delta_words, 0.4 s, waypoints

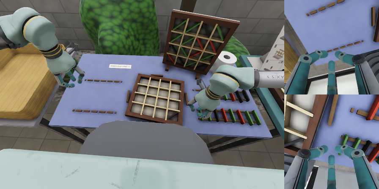R 269 539 253, -1 100 0, 95 1 -31, 21, tips 0 -19 147, 15 9 147, -16 9 147. L -299 423 340, 0 100 0, 99 0 14, 21, tips 0 18 147, 17 -9 147, -16 -9 147. Base. Camera 599, 0 84 54, 100 0 0

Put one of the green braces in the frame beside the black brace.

R right 40 down 13 away 1 ccw 14 tipright 1 open 1i500500501m500500500 L right 0 close 1i500500500m500500500 B500500500
